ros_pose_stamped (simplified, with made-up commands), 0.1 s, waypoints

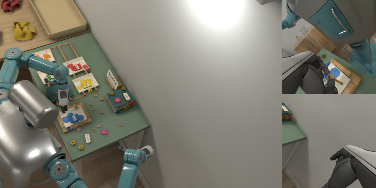R 468 -413 175, 0 0 -100, 100 -9 0, 72, tips 15 -12 123, 16 106 124, 6 44 74. L 379 130 73, 0 0 -100, 49 87 0, 5, tips 18 -32 106, 18 -60 108, 6 -43 69. Base. Camera -115 -720 1665, 47 33 -82, 70 -70 12
right_pose: {position: {x: 0.4676, y: -0.4130, z: 0.1747}, orientation: {x: 0.737, y: 0.676, z: 0.002, w: 0.000}}
right_gripper: {position: 0.0719}
right_thumb: {thumb_x: 0.0151, thumb_y: -0.0123, thumb_z: 0.1230}
right_index: {index_x: 0.0155, index_y: 0.1055, index_z: 0.1238}
right_middle: {middle_x: 0.0061, middle_y: 0.0436, middle_z: 0.0742}
left_pose: {position: {x: 0.3790, y: 0.1297, z: 0.0729}, orientation: {x: -0.255, y: -0.967, z: -0.002, w: 0.001}}
left_gripper: {position: 0.0051}
left_thumb: {thumb_x: 0.0176, thumb_y: -0.0316, thumb_z: 0.1061}
left_index: {index_x: 0.0181, index_y: -0.0602, index_z: 0.1076}
left_middle: {middle_x: 0.0063, middle_y: -0.0433, middle_z: 0.0689}
base: {forward: 0.0000, left: 0.0000, turn_left: 0.000}

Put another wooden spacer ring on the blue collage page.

right_pose: {position: {x: 0.4675, y: -0.4130, z: 0.1750}, orientation: {x: 0.737, y: 0.676, z: 0.002, w: 0.000}}
right_gripper: {position: 0.0708}
right_thumb: {thumb_x: 0.0150, thumb_y: -0.0120, thumb_z: 0.1231}
right_index: {index_x: 0.0157, index_y: 0.1056, index_z: 0.1242}
right_middle: {middle_x: 0.0062, middle_y: 0.0436, middle_z: 0.0741}
left_pose: {position: {x: 0.3790, y: 0.1296, z: 0.0477}, orientation: {x: -0.256, y: -0.967, z: -0.002, w: 0.001}}
left_gripper: {position: 0.0043}
left_thumb: {thumb_x: 0.0174, thumb_y: -0.0313, thumb_z: 0.1053}
left_index: {index_x: 0.0181, index_y: -0.0600, index_z: 0.1067}
left_middle: {middle_x: 0.0062, middle_y: -0.0433, middle_z: 0.0696}
base: {forward: 0.0001, left: 0.0002, turn_left: 0.000}
